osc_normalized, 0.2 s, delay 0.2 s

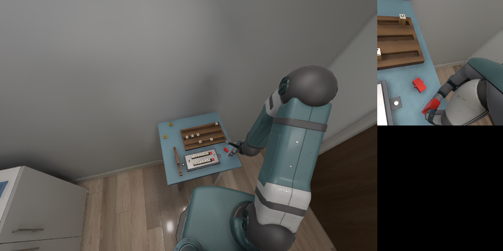R 412 36 92, -19 27 -94, 89 -35 -28, 5, tips 15 32 124, 17 59 125, 7 43 69. Base. Head 14 56. Camera 8 190 899, 54 14 -83, 25 -97 0

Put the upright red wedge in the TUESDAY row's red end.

[-0.007, 0.103, -0.004, 0.086, 0.227, -0.473, 1.00, 0.000, 0.000, 0.000, 0.000, 0.000, 0.000, 0.000, 0.000, -0.010, 0.000, 0.000, 0.000, 0.000, 0.000]
